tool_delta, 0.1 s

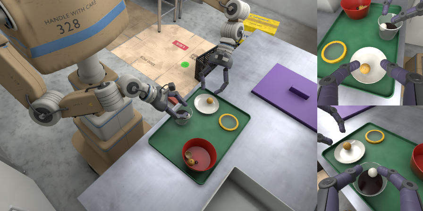R 101 652 439, 80 60 3, -1 6 -100, 25, tips 0 -22 146, 0 20 146. L 212 655 538, -31 68 -67, -91 0 42, 37, tips 0 27 146, 0 -26 147. Base. Camera 734, 1 82 57, 100 -1 0

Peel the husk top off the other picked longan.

R508514485505513499513t500494500i500507500 L496498499500500500501t500500500i500500500 B500500500
